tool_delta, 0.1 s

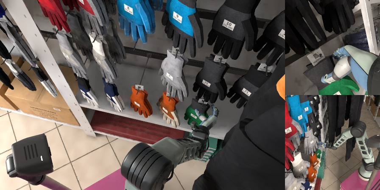R 274 1065 514, -13 36 92, 97 -13 19, 65, tips 13 0 105, 18 77 105, 3 79 105, -10 79 102, -24 82 89. Camera 1346, -2 87 49, 100 2 0

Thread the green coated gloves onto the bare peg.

R504496509504501498491t500505500i500496500m500495500r500495500l500496502
